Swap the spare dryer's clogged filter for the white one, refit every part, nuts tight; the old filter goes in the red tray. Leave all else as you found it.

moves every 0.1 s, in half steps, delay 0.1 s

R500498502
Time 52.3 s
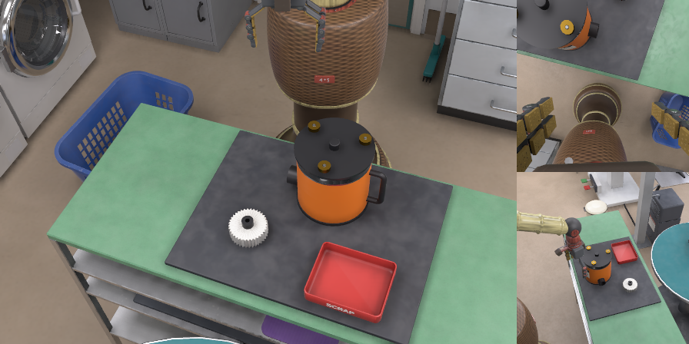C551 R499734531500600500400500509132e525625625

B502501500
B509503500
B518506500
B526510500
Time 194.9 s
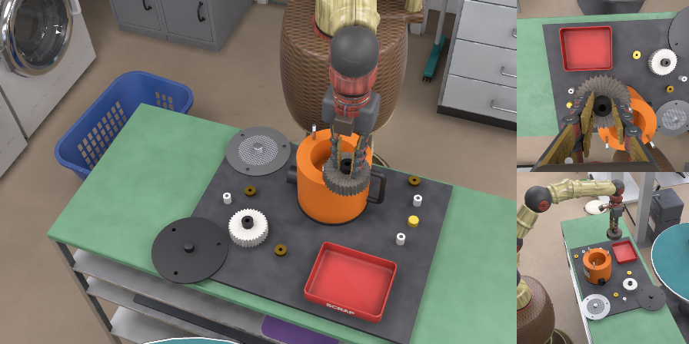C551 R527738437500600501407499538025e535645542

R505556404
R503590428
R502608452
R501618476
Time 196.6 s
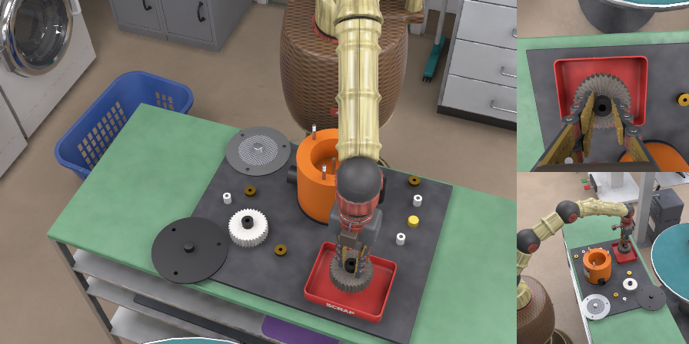C551 R528789421500600500407500538025e534675517

R500554504
R500540500498500500510
R498522504
hold
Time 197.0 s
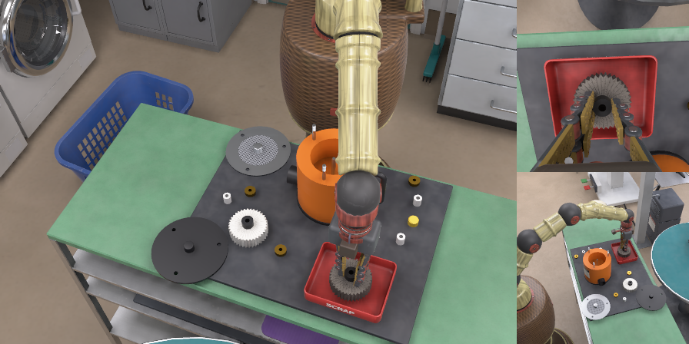C551 R529799421500600500407500538025e534679514

hold
hold
hold
hold
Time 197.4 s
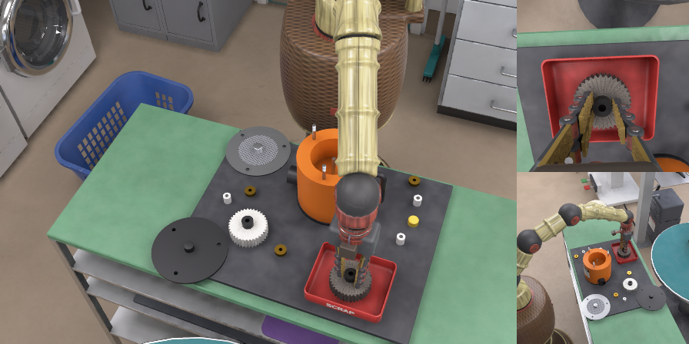C551 R528800421500600500407500538035e534679514

hold
hold
hold
R498468502
R492442506500500500511
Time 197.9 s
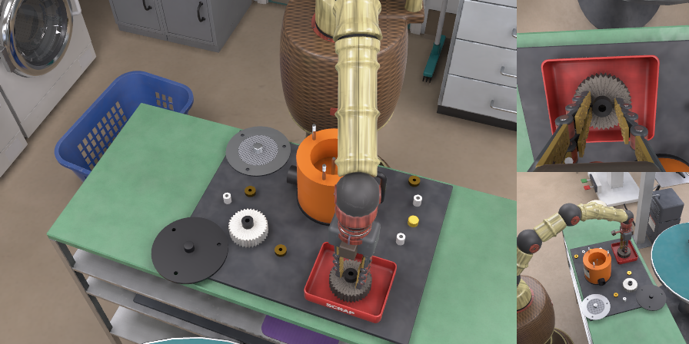C551 R528796421500600500407500538035e534678515

R461440528
R425464556
R400480571500500498500
R392490575
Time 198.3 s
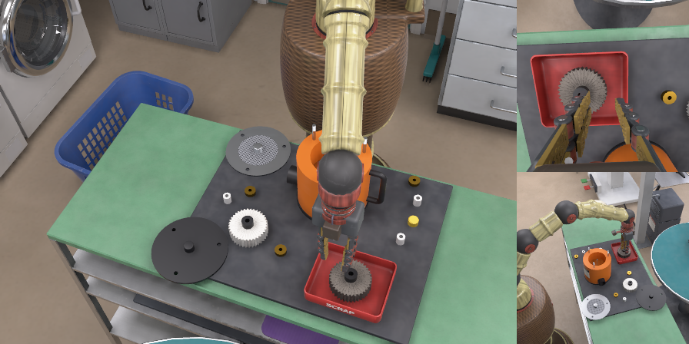C551 R515789431500600499407500538044e527668523

R392498577
R394500577
R392498575
R394498575
